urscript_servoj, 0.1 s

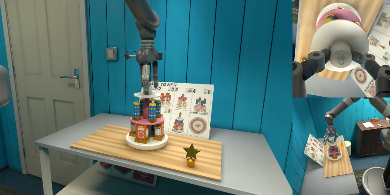R joints 9 43 13 83 -27 62 -42, 701 1 274, 3 2 -100, 85 52 3, 33, tips 0 -30 175, 30 95 176, 0 27 177, -30 95 176. Torso joints 857. Camera 38 -522 393, 77 61 -19, 62 -78 1
servoj([0.1636, 0.7504, 0.2347, 1.4524, -0.4722, 1.0896, -0.7302])
rq_move(200)
set_thumb([0.000, -0.030, 0.175])
set_index([0.030, 0.095, 0.176])
set_middle([0.000, 0.027, 0.177])
set_ring([-0.030, 0.095, 0.176])
set_torso([0.857])

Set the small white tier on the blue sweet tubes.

servoj([0.1629, 0.7574, 0.2338, 1.4540, -0.4705, 1.0799, -0.7257])
rq_move(225)
set_thumb([0.000, -0.012, 0.169])
set_middle([0.000, -0.001, 0.167])
set_ring([-0.030, 0.094, 0.176])
